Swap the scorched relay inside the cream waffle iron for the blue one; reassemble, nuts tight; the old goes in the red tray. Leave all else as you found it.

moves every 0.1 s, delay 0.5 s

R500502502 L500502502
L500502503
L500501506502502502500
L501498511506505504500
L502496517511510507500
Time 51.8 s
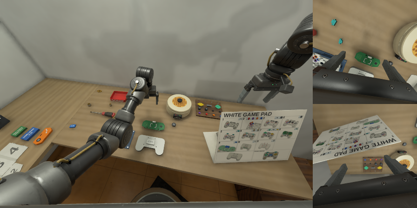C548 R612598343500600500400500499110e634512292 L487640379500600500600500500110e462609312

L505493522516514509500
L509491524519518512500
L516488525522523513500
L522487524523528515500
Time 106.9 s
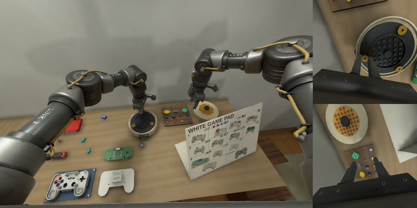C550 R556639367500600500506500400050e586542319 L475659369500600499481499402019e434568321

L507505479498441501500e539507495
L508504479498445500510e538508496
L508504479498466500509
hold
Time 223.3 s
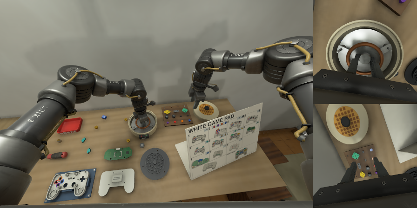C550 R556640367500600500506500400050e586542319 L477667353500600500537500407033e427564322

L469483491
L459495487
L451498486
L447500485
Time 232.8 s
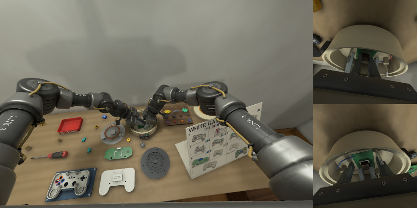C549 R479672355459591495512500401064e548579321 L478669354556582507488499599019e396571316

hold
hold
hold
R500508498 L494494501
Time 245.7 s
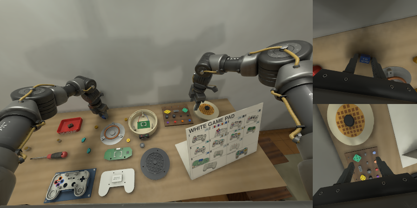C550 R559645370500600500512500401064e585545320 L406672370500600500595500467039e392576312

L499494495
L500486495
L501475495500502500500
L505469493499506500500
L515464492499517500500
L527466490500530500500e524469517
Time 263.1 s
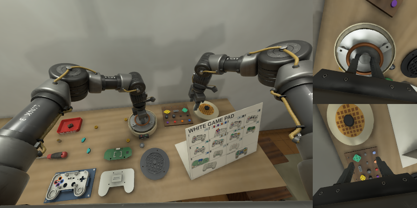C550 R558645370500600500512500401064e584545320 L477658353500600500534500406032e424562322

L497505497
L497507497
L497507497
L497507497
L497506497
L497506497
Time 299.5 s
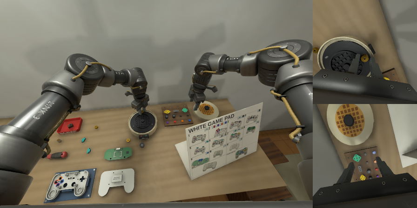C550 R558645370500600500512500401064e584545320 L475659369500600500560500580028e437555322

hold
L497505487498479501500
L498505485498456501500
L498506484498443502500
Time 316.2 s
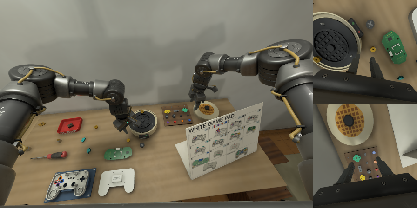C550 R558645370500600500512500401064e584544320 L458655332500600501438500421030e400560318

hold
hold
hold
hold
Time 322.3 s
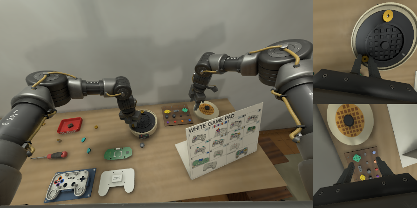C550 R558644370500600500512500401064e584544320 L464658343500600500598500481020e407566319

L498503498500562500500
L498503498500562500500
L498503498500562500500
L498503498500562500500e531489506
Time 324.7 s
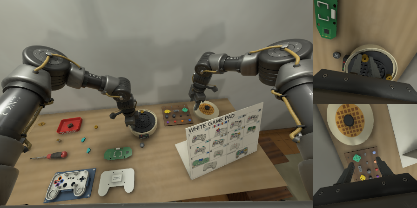C550 R558644370500600500512500401064e584544320 L464658343500600500500500600020e414549321

hold
hold
hold
L498501499500500500500
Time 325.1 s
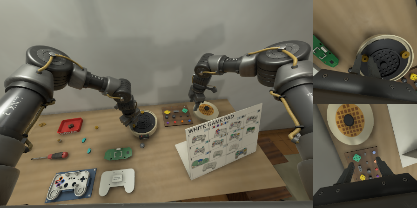C550 R558646370500600500512500401064e584545320 L464660343500600500574500568020e416548322

hold
hold
hold
L498501498500477500500
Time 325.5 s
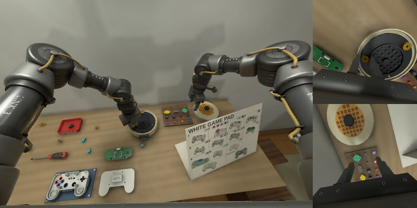C550 R558646370500600500512500401064e584545320 L464660343500600500582500557028e417548322

L497501498500453500500
L497502498500440500500
L497502499500439500500
L498502498500439500500
L498501498500439500500
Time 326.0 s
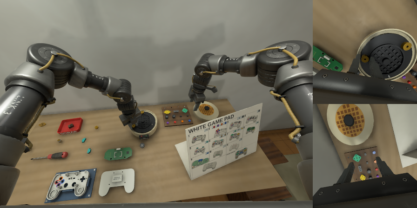C550 R558646370500600500512500401064e584545320 L464660343500600500582500557028e417548322

L498501498500439501500
L498501498500439501500
L498501498500439500500e519514503
L498502498500440500500
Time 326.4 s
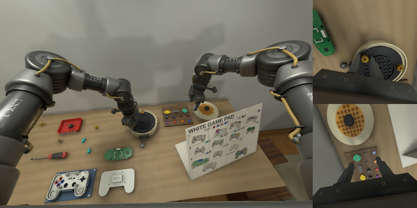C550 R558646370500600500512500401064e584545320 L464660343500600500524500597028e413553321

L498502498500439500500
L498502498500439500500
L498501498500439500500
L498501499500439501500e525502505
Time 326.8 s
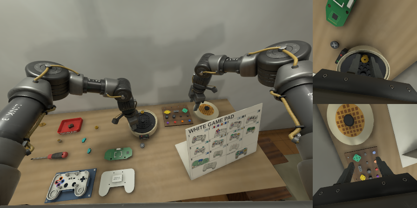C550 R558646370500600500512500401064e584545320 L464660343500600500443500582028e409560320

L499501498500439501500
L499500499501440501500e526497506
L499501497500439500500e524501505
L498501499500439500500e526498506
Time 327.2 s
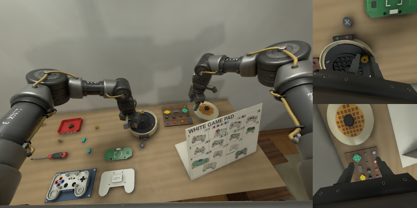C550 R558646370500600500512500401064e584545320 L464660343501600500401501513028e407566319

L497502498500439500500e524501505
L497501499500440500500e525498506
L498501498500439500500e524502505
L499501499500439500500e526499506
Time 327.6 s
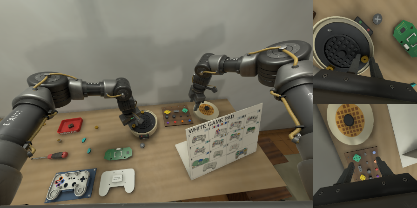C550 R558646370500600500512500401064e584545320 L464660343500600500424500435028e407567319

L499501497500439500500e524500505
L498500499500439500500e526499506
L498501498500439500500e525504505
L498502498500443500472
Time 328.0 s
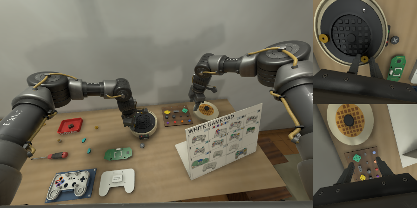C550 R558646370500600500512500401064e584545320 L464660343500600500498500400028e407567319

L498502497500463500500
L498501498500485500500
L498501498500497500500
L498501498500503500500
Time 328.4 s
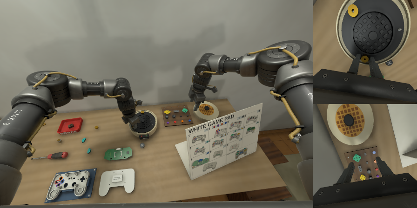C550 R558646370500600500512500401064e584545320 L464660343500600500574500432028e407566319

L498501498500523500500
L498501498500545500500e527487508
L498501498500559500500
L498501498500561500500
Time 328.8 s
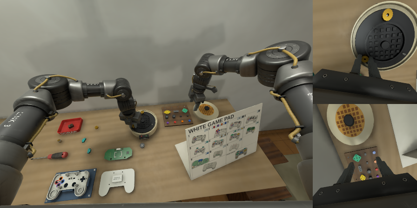C550 R558646370500600500512500401064e584545320 L464660343500600500598500479019e406569318

L498501498500561501500
L498501498500561501500e532487508
L499501498500561500500
L499501498500561500500e532486507
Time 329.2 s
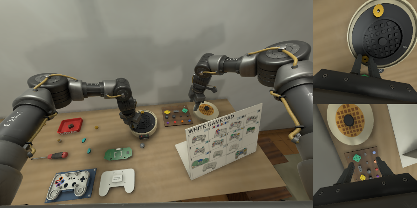C550 R558646370500600500512500401064e584545320 L464660343500600500588500452019e407567319

L499501498500561500500
L499501498500561500500
L499501497500561500500e533487506
L498501497500561500500
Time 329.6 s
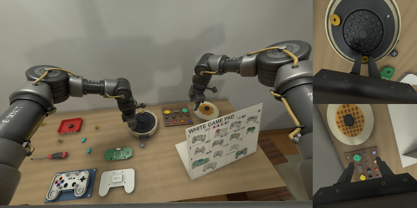C550 R558646370500600500512500401064e584545320 L464660343500600500523500403019e409561320

L498501497500561500500e528494505
L498501497500561500500e524501504
L498500497500561500500e523504503
L498500497500562500500e523505503
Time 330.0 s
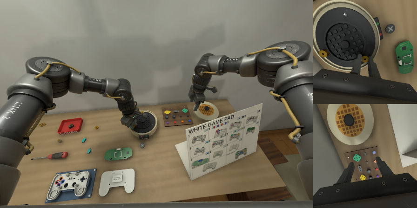C550 R558646370500600500512500401064e584545320 L464660343500600500443500418019e412556321

L498500497500562500500
L498500497500561500500e522504504
L497500497500561500500
L497500497500561500500e521504503
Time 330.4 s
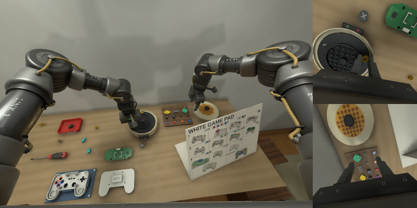C550 R558646370500600500512500401064e584545320 L464660343500600500401500487019e414551321

L497500498500562500500e523503503
L497500498500561500500e521505503
L497500498500561500500e522506503
L497500498500561500500
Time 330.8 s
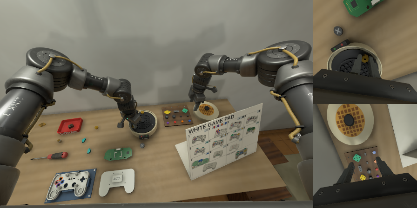C550 R558646370500600500512500401064e584545320 L464660343500600500425500566019e415551321

L497500498500561500500
L498500498500558501510
L498500498500538501509
hold
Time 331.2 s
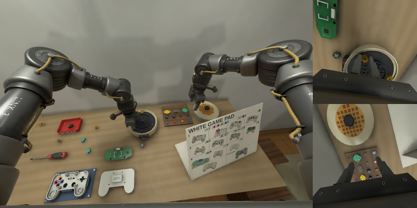C550 R558645370500600500512500401064e584545320 L464659343500600500499500600019e414550321

L497501499
hold
hold
hold
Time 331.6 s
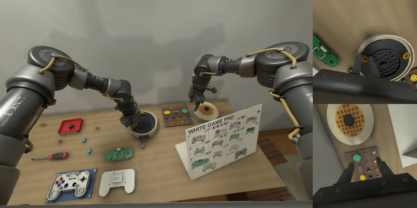C550 R558647370500600500512500401064e584546320 L464661343500600499573500569019e417549321

hold
hold
hold
hold
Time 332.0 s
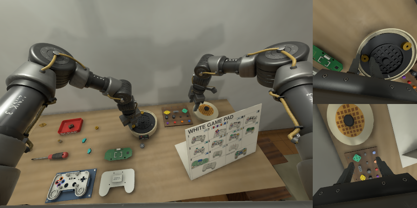C550 R558647370500600500512500401064e584546320 L464661343500600499582501558028e418548322

L497501498501477500500
L497501499501453500500
L497502498500440500500
L498502498500439500500
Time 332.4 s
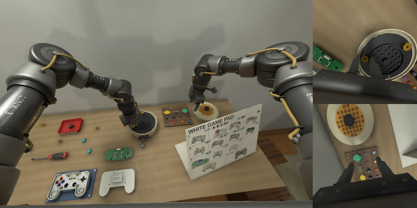C550 R558647370500600500512500401064e584546320 L464661343500600499581501558028e418548322

L498502498500439500500
L498501498500440500500
L498501498500439500500
L498501498500439500500
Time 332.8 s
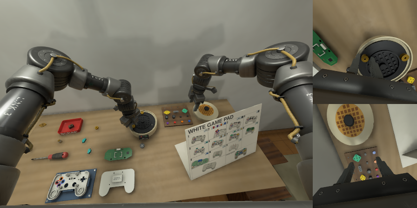C550 R558647370500600500512500401064e584546320 L464661343500600500552500585028e415550322

L498501499500440500500
L498502498500440500500
L498502498500439501500
L498501498500439501500e523511504
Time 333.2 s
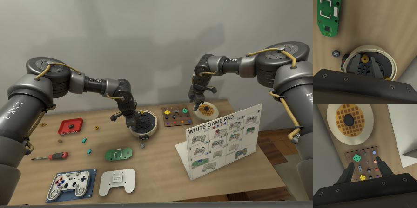C550 R558647370500600500512500401064e584546320 L464661343500600500472500596028e411557321

L498501498500439500500
L498501498500440500500e521505504
L498501498500439500500
L499501499500439500500e526500506
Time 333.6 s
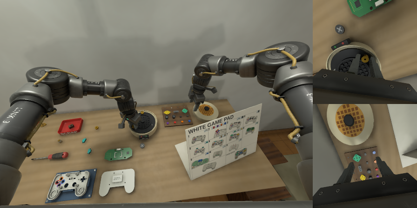C550 R558647370500600500512500401064e584546320 L464661343501600500410501543028e408563319

L498501498500439500500e526500506
L498500499500440500500e527496507
L498501498500440500500e526501506
L498501498500440500500e526501506
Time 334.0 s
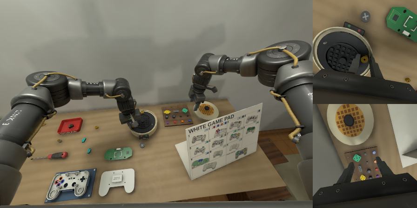C550 R558646370500600500512500401064e584545320 L464660343500600500408500462028e406566319

L498501498500439500500e526500506
L498501498500439500500e526499506
L499501498500439500500e526500506
L498501498500440500500e526500506
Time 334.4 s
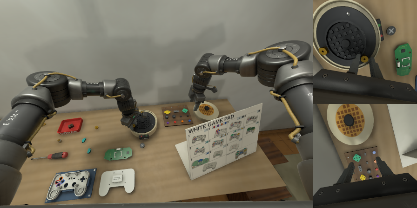C550 R558646370500600500512500401064e584545320 L464660343500600500467500406028e407567319

L498501498500439500500e524501505
L498501498500443500472
L498502498500463500500
hold
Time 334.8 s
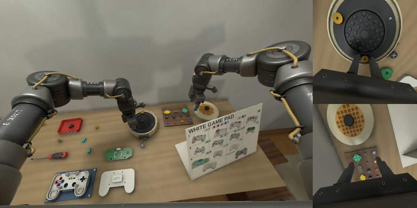C550 R558646370500600500512500401064e584545320 L464660343500600500548500412028e407566319

L498501498500498500500
L498501498500503500500
L498501498500523500500
L498501499500545500500e528489508
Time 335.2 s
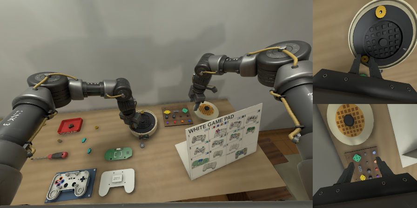C550 R558646370500600500512500401064e584545320 L464660343500600500596501473020e407567319

L498501499500557500500
L499501499500560500500
L499501498500561500500e530486508
L499501498500561500500
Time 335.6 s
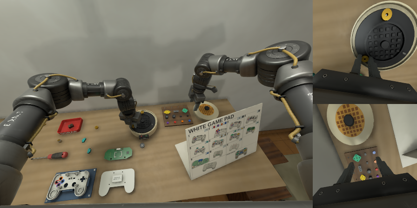C550 R558646370500600500512500401064e584545320 L464660343500600500597501475020e407568319

L499501498500560500500
L499501498500561500500e531488507
L499501498500562500500
L499501498500561500500
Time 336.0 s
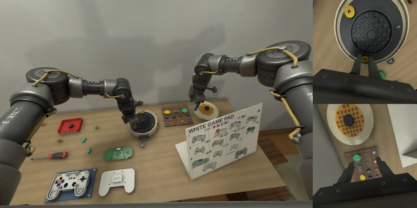C550 R558646370500600500512500401064e584545320 L464660343500600500551500414020e408564320

L499501498500561500500e533487506
L499501497500561500500
Re494511502 L499501497500562500500e529495504
L499501497500561500500e523504504
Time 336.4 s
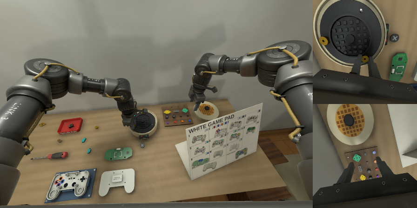C550 R558646370500600500512500401064e584545320 L464660343500600500471500404020e410557320

L498501497500561500500
L498501497500561500500e523504504
L498501497500562500500e522504504
L498501497500561500500e521507503
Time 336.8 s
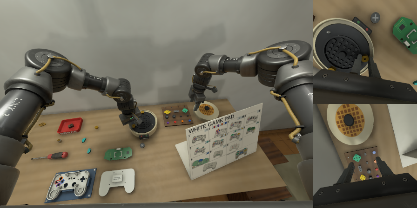C550 R558646370500600500512500401064e584545320 L464660343500600500409500458020e414551321

L498501497500560500500e522505504
L498501497500561500500e522504504
L498501497500561500500e522505504
L497501498500561500500e524503503
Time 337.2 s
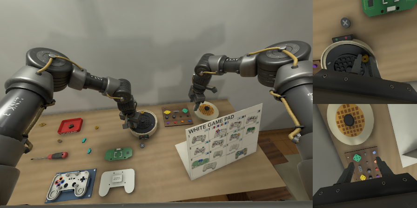C550 R558646370500600500512500401064e584545320 L464660343500600500408500540020e415550321

L497501498500560500500e523504503
L497501498500560500500e523504503
L497501498500560500500e523504503
L497501498500557500510
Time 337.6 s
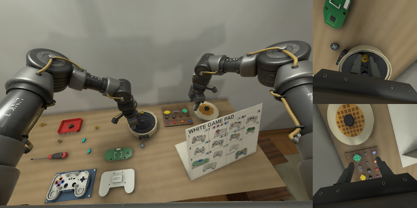C550 R558646370500600500512500401064e584545320 L464660343500600500468500595020e415551321

L497501498500537500508
hold
L498501499
L498501499500500500500
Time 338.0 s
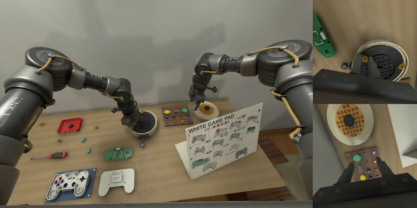C550 R558645370500600500512500401064e584545320 L464659343500600500549500587020e415550321

hold
hold
hold
hold
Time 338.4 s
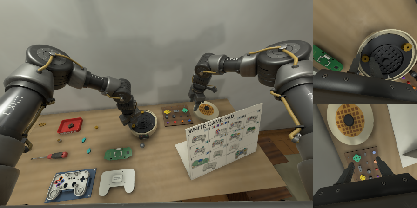C550 R558645370500600500512500401064e584545320 L464660343500600500581500559028e416548322

L498501498500477500500
L498501498500454501500
L498502498500440501500
L498502499500440500500
L497502499501440500500
L497501498500440500500
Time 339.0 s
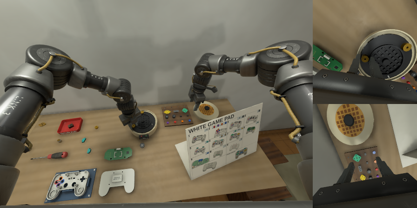C550 R558645370500600500512500401064e584545320 L464660343500600499580500560028e416548321

L498501498500440500500
L498501498500439500500
L498501498500440501500
L499501498500440501500
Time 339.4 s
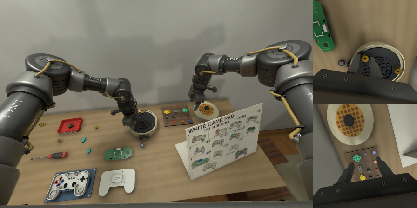C550 R558645370500600500512500401064e584545320 L464660343500600499513501599028e412554321

L498502498500440501500e522511503
L498502498500439500500
L498501499500439500500e523508504
L498501498500440500500e522504504
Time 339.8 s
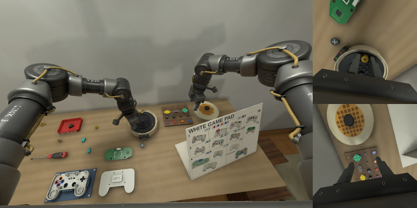C550 R558645370500600500512500401064e584545320 L464659343501600500435501576028e408561320

L498501498500440500500e525499506
L498501498500440501500e524499505
L499501499500440501500e527498506
L499501499500439500500e526500506
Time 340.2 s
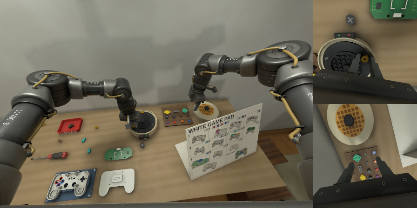C550 R558646370500600500512500401064e584545320 L464660343500600500400500503028e407566319

L499501499500439500500e526499506
L498501498500440500500e524501505
L498501498500440500500e526500506
L497501498500440500500e526501506
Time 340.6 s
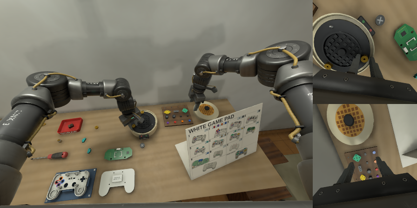C550 R558646370500600500512500401064e584545320 L464660343500600500430500428028e407567319

L498501498500440500500e526500506
L498501498500439500500e526501506
L498501498500440500500e526501506
L498501498500443500472e526501506
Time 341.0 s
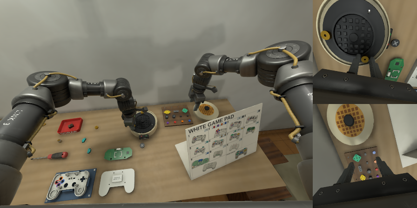C550 R558646370500600500512500401064e584545320 L464660343500600500507500400028e407567319

L498501498500463500500
hold
L498501498500498500500
L498501498500503500500
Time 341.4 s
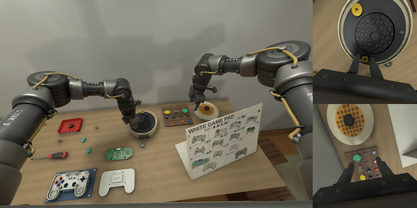C550 R558646370500600500512500401064e584545320 L464660343500600500578500438028e407567319

L498501498500522500500
L498501498500544500500e529490508
L498501498500558500500
L498501498500560500500
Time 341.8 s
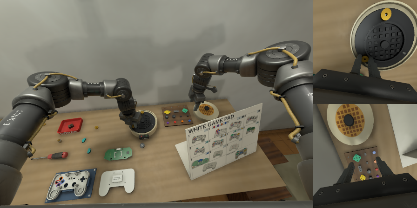C550 R558646370500600500512500401064e584545320 L464660343500600500597500476020e407567319

L498501498500561500500e531486508
L498501498500561500500
L498501498500560500500
L498501498500561500500
